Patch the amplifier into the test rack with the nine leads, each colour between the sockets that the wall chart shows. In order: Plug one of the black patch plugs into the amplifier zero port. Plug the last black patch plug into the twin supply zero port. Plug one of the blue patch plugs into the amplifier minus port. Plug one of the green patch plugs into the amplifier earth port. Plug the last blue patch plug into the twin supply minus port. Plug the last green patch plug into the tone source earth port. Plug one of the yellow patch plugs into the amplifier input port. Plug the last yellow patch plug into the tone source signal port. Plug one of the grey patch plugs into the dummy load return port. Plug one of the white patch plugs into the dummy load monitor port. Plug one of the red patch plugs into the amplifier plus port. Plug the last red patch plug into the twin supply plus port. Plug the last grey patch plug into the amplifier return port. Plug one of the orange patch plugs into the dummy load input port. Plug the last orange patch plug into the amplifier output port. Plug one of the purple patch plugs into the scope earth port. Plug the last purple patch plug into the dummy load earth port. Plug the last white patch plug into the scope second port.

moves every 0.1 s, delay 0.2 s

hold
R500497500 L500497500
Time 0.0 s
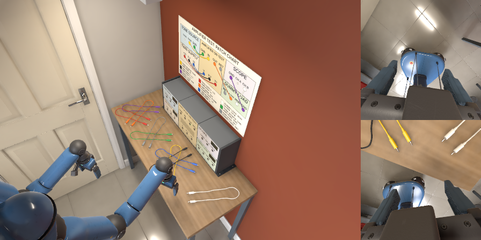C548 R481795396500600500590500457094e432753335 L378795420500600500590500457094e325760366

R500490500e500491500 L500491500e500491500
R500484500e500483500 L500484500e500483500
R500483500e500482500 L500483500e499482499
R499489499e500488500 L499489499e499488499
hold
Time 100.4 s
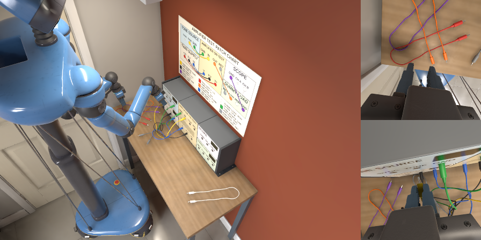C548 R473785544534592521552500415011e426747458 L401793553512599507551500414030e338752496

R509499505
R507499504
hold
R502499501
hold
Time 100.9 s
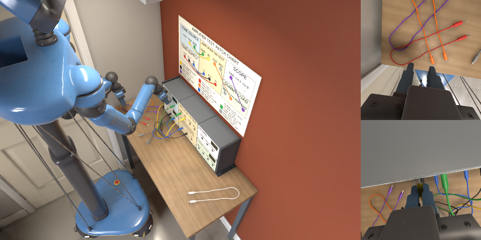C548 R477785547535591521552500415011e428745461 L402793553512599507551500414030e338752496

hold
R507499504
R513499508
R516499510
R518500511
R516499509
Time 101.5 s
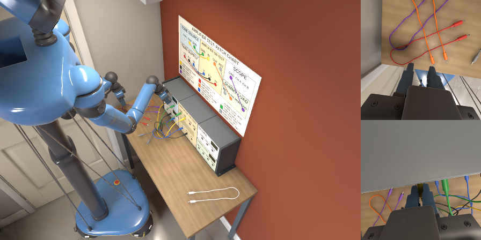C548 R478785547534592521552500415011e429744463 L401792553512599507551500414030e338752496

R514499508
R508499504
R501499500
R500499499
R500499499
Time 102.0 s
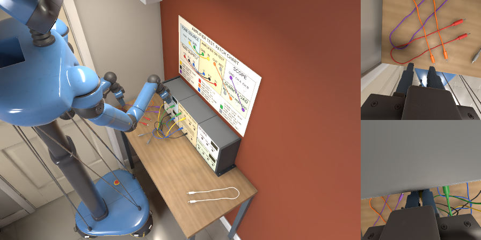C548 R480785548533592520552500415011e430743464 L401792552512599507551500414030e338752496

hold
R501499500
R499499500500500500500 B500500500
hold
hold
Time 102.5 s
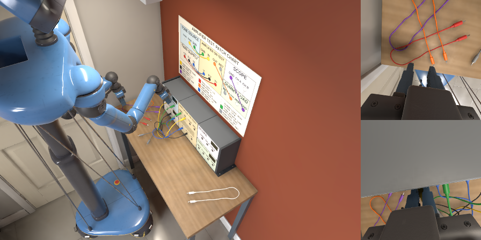C548 R480785548535591521552500415011e429744463 L402793553512599507551500414030e338752496

hold
R500499500500500500512
hold
hold
hold
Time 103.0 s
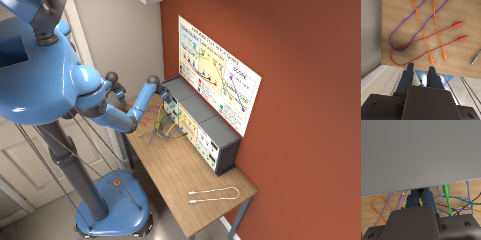C548 R480785548534592521552500415011e430744463 L402793553512599507551500414030e338752496

R500501499500500500503
hold
R499499499
R497491498500500499500
R493481496
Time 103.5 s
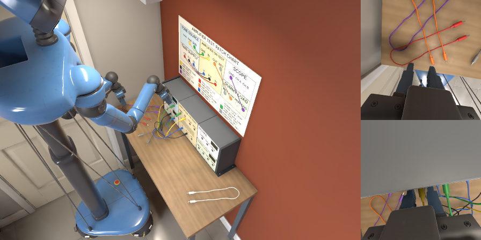C548 R479785548534592521552500415026e430744463 L402793553512599507551500414030e338752496

R487472492500495499500
R482468488500489500504
R481481488500481500500
R483499489500473500500
R484510489500469500500
